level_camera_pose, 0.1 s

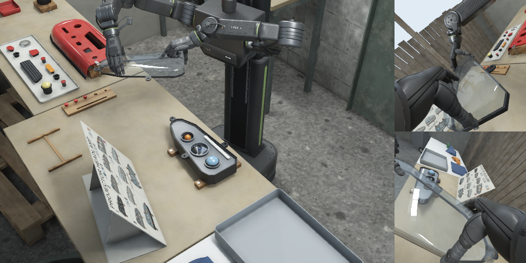R -317 1049 1568, 20 98 4, 4 3 -100, 81, tips 12 -21 98, 17 97 99, 2 95 103, -11 91 101, -24 87 86. L -122 1033 1572, -37 93 -6, 92 37 14, 62, tips 12 13 102, 13 -87 104, 5 -37 62, -8 -33 56, -18 -32 50. Base. Camera 1311, -2 67 74, 100 3 0
R421762642520598504504503400081t500500500i500500500m500500500r500500500l500500500 L470758643463593494592537514062t500500500i500500500m500500500r500500500l500500500 B500500500

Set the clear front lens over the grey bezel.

R432761641521598500488503401080t502512504i500484505m502487502r500495501l500501499 L480757635462592501592538499047t502493501i500499500r500500501
